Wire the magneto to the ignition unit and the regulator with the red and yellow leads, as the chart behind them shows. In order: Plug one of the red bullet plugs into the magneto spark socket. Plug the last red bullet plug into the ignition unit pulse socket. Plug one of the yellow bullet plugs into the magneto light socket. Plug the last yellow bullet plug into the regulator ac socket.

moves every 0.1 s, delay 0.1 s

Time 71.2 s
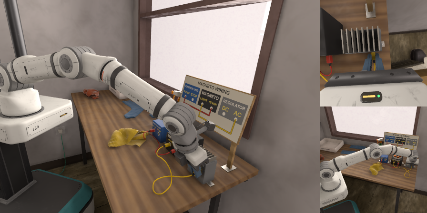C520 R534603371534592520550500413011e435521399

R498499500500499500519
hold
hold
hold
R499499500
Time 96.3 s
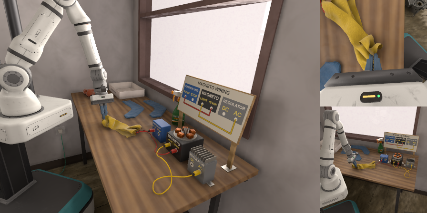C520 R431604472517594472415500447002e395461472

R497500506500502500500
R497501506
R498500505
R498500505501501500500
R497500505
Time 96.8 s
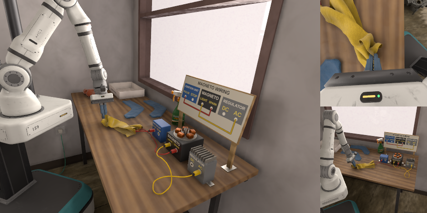C520 R430604475517594471414500449002e394462474

R497501505500502500500
R497501505
R497501506500501501500
R497500506500501501500
R498500505500501500500
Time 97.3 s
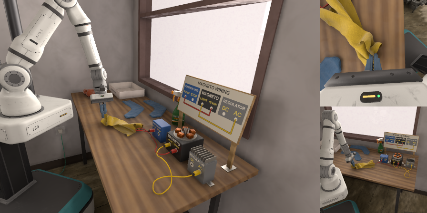C520 R429605477516594471413500451002e394462476

R498500505500501500500
R497501506500501500500
R497501506500501500500
R497501506500501500500
R497500506
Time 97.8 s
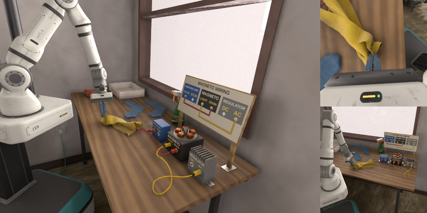C520 R427605480515594470412499452002e393462478

R500500499
hold
hold
R500499500
hold
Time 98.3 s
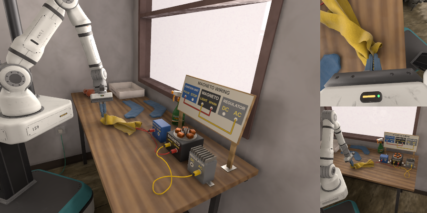C520 R427605480515594470412499453002e393463478

hold
hold
hold
R500505500
R500510500
R500512500
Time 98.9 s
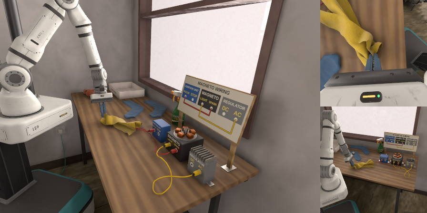C520 R427606480515594470412499453002e393463478

R500511499501500500520
R500507499
hold
hold
hold
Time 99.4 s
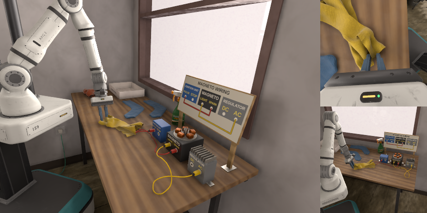C520 R428610480515595471412500453021e397466480

hold
R500499500
R500493502
R500486503
R503475504
R508467502
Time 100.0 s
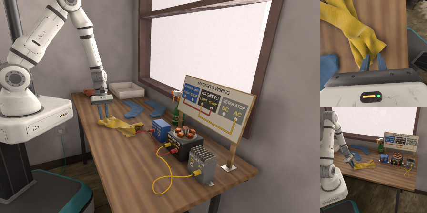C520 R428607481515595471412500453022e395464479

R517463498
R524465492499498500500
R530470488499495500500
R533475485500493500505
R536479483500491499500
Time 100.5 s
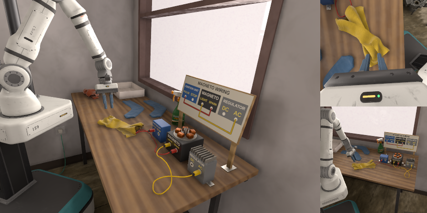C520 R437590479516594471413499450022e387456469

R536483482499490499513
R532488483499491499500
R526492486499493499508
R519496490500495499500
R512498494500498500507
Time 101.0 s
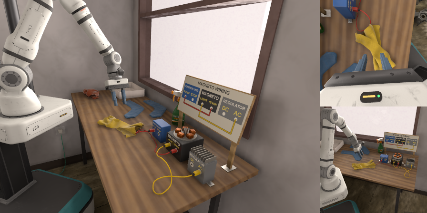C520 R454582471521594473422500438043e389455462

R506500496500499500500
R503501498
hold
hold
hold
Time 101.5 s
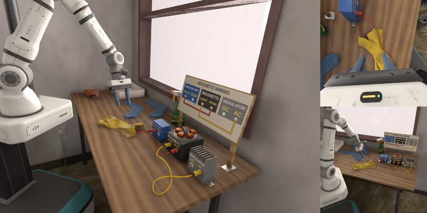C520 R457582469522594474423500436050e390456461

R505504501
R510509502
R517517502
R522522503
R525526502
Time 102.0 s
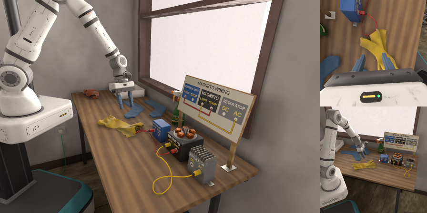C520 R462587469522594474423500436050e395458462

R524528501
R522530499
R520532498
R516531496
R513528495
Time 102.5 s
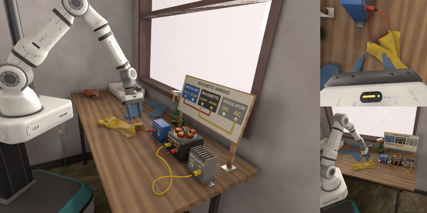C520 R474602470521594474423500436050e410470466

R508521496
R504513497
R501506498
hold
hold
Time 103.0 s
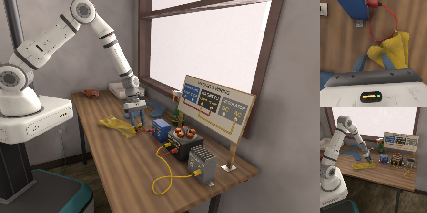C520 R477611468522594474423500436050e417477467

R500499500500500500460
R500499500500500500460
R500500500500500500460
hold
R500500500500500500460
hold
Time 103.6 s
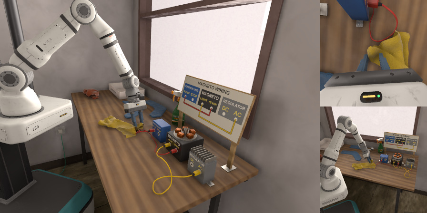C520 R477611468522594474423500436027e418477467

hold
hold
hold
hold
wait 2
R498495503
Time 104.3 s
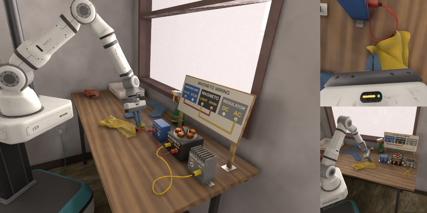C520 R477610468522594474423500436002e417477467

R495491505
R489486508
R485485509
R480487510
R477490510
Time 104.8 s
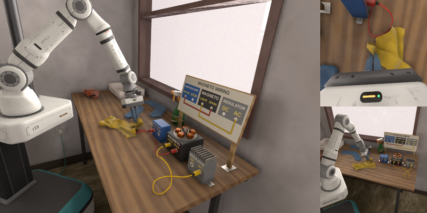C520 R472605471522594474423500436002e413473468

R476493509
R476494508
R479496506
R484498505
R491499503
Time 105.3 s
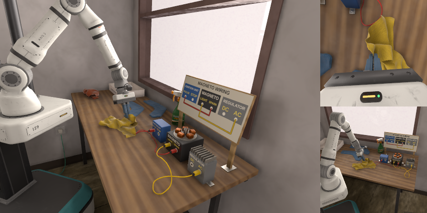C520 R461602475522594474423500436002e405467470

R497500501
hold
hold
R499500500
R497500501500501500500
R496500502
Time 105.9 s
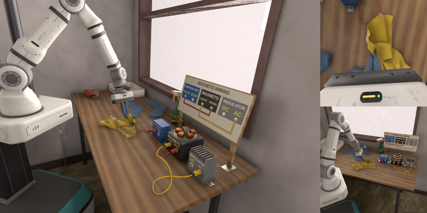C520 R459602476522594474423500436002e404467470

R495501503500501500500
R494501502500501500500
R494501502
R494500502500502500500
R494501502
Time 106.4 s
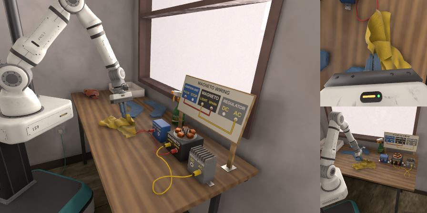C520 R457602477521594474422500437002e403466471

R494501502
R495501503500501501500
R495501503501502501500
R495501503
R494501502500501500500
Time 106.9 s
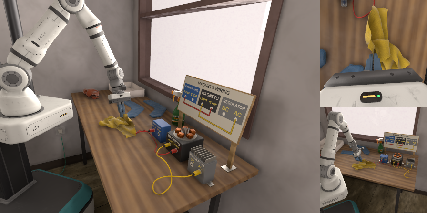C520 R454603478520594473421500439002e403466472

R494500502500501500500
R494501502500502500500
R494501502
R494501503500501500500
R495500503500501500500
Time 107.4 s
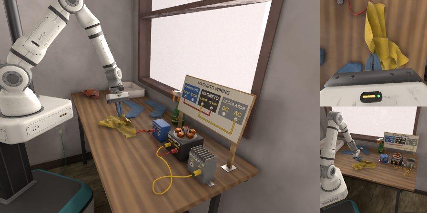C520 R451603479519594473419500441002e402466473

R495500502500502500500
R494501502
R494501502
R494501503501501500500
R495501503501502501500
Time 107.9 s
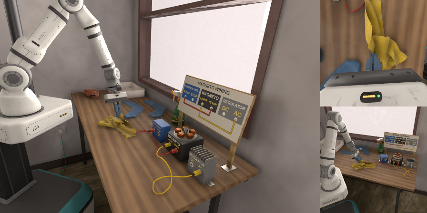C520 R448604480519594473418500443002e401466475

R495501502
hold
hold
hold
R500503500
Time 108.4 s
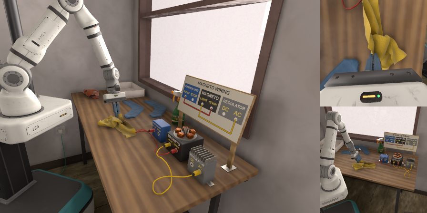C520 R446604481518595473417500444002e400466475

R500506500500500500524
R500505500
hold
hold
hold
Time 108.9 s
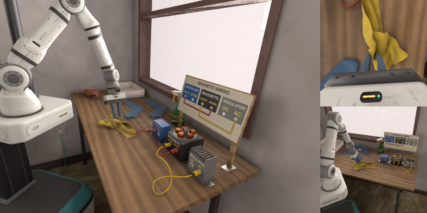C520 R446606481518595473417500444022e401467476

hold
R500499500
R498493502
R497485505
R494473509
R491465513500500500503
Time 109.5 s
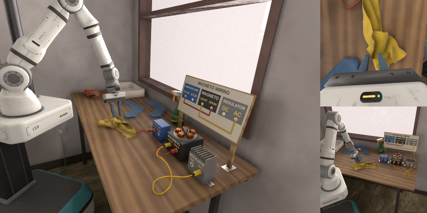C520 R445603482518595473417500444026e399465475

R487459517500498500500
R485457521501496501518
R483458523502495501500
R482461523503495502522
R482467521502496502500
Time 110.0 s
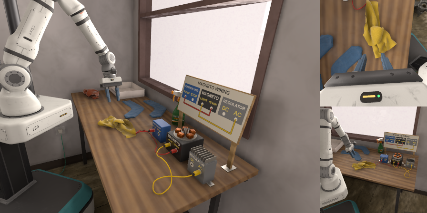C520 R439583491518595476420500440044e382454470

R485474518501497502522
R489483514501498501500
R493489509501498500521
R496494505
R498497503
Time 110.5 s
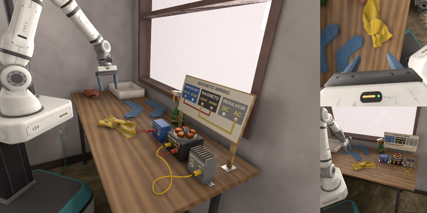C520 R431571499518596479423500436084e372450466

hold
hold
hold
hold
hold
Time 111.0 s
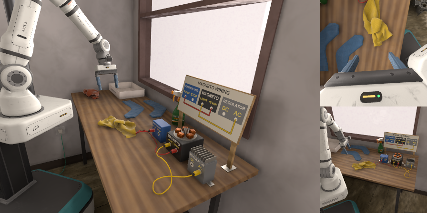C520 R431570500518596479423500436090e372450465

hold
hold
hold
hold
hold
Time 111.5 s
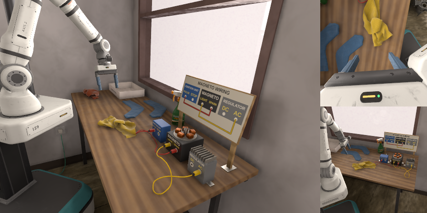C520 R431570500518596479423500436090e372450465

done
